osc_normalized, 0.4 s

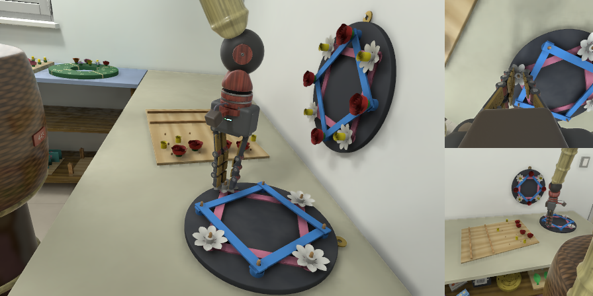R 637 -126 830, 0 0 -100, 78 -62 0, 21. Base. Camera 513 -656 1161, 18 89 -42, 98 -15 10

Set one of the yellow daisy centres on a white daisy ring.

[-0.140, 0.208, 0.168, 0.000, 0.000, 0.000, 0.54, 0.000, 0.000, 0.000]
